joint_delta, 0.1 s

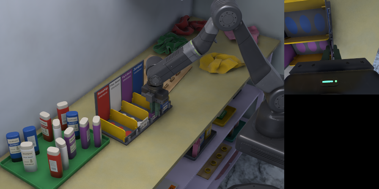R joints -34 43 87 1 51 127, 509 229 50, -2 0 -100, -100 6 2, 13. Torso joints 433. Base. Camera -291 1509 1212, 46 -68 -58, -83 -56 0

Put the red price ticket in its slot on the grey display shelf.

R501488498500513500500 B500500500
